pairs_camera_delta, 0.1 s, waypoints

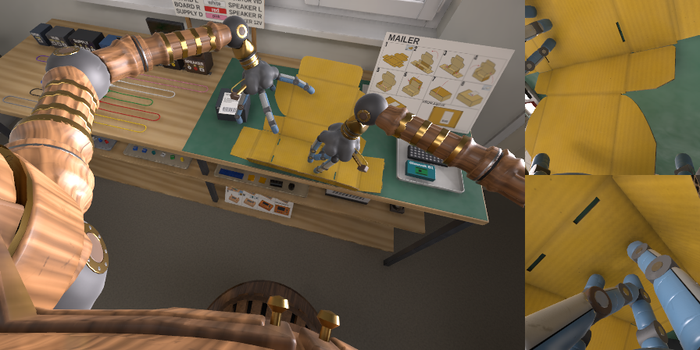R 211 -48 906, -25 43 87, -93 -36 -9, 0, tips 0 27 161, 32 6 190, -1 35 190, -31 4 189. L 46 -234 911, 44 62 64, -90 31 32, 195, tips 0 137 159, 138 0 162, 0 -139 161, -139 0 162. Base. Camera 1543, 0 -52 -86

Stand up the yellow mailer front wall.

R: position x=-1 y=+5 z=+8 rotation rx=-0.8 ry=+0.9 rz=-0.6 thumb thumb_x=+0 thumb_y=+2 thumb_z=-2 index index_x=-1 index_y=-4 index_z=+0 middle middle_x=+0 middle_y=-3 middle_z=+0 ring ring_x=-5 ring_y=-3 ring_z=+1 | L: position x=+8 y=+8 z=+22 rotation rx=+1.6 ry=+0.7 rz=+0.6 thumb thumb_x=+0 thumb_y=+1 thumb_z=+0 index index_x=+1 index_y=+0 index_z=-1 middle middle_x=+0 middle_y=+0 middle_z=+0 ring ring_x=+0 ring_y=+0 ring_z=+0 | base forward=+0 left=+0 turn_left=+0.0
